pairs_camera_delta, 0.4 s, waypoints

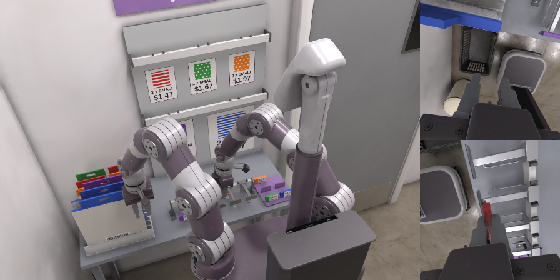R 51 219 1417, -3 79 61, -30 -59 75, 9. L -233 251 1206, 6 79 61, 95 -23 21, 30. Base. Camera 1184, -6 -79 -61

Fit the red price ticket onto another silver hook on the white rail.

R: position x=-71 y=+29 z=-29 rotation rx=-0.4 ry=-1.3 rz=+1.6 grip=-2 | L: position x=+0 y=+0 z=+0 | base forward=+0 left=+0 turn_left=+0.0
